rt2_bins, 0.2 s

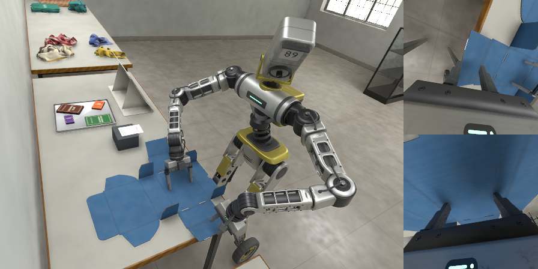R 441 -18 18, 2 45 -89, -100 5 0, 99. L 451 261 59, 16 -34 -93, 6 -93 36, 40. Base. Camera 922 635 892, -53 -62 -58, -82 56 14

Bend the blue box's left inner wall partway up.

0 128 128 128 128 128 128 24 128 129 122 124 128 128 162 128 128 128
